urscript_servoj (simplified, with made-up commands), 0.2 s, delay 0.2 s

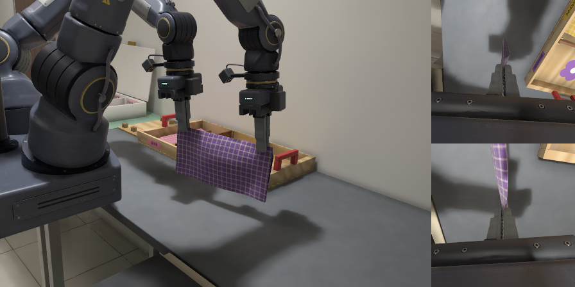R joints -12 15 -39 115 -21 42 66, 370 -389 956, 4 -12 -99, 98 22 1, 2. L joints -31 57 36 92 -48 59 11, 326 -187 955, 4 -12 -99, 98 22 1, 2. Torso joints 533. Base. Camera -217 -819 1192, 68 66 -31, 71 -70 6
right: servoj([-0.2175, 0.2645, -0.6876, 1.9988, -0.3598, 0.7250, 1.1579])
right: rq_move(250)
left: servoj([-0.5495, 1.0012, 0.6287, 1.6064, -0.8294, 1.0273, 0.1968])
left: rq_move(250)
set_torso([0.533])
set_base([0.000, 0.000, 0.0000])

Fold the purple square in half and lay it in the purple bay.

right: servoj([-0.2462, 0.3785, -0.5469, 1.7942, -0.3221, 0.8028, 0.9728])
right: rq_move(249)
left: servoj([-0.5629, 0.8998, 0.5562, 1.6145, -0.7940, 1.0147, 0.4414])
left: rq_move(255)
set_base([0.000, 0.000, 0.0003])
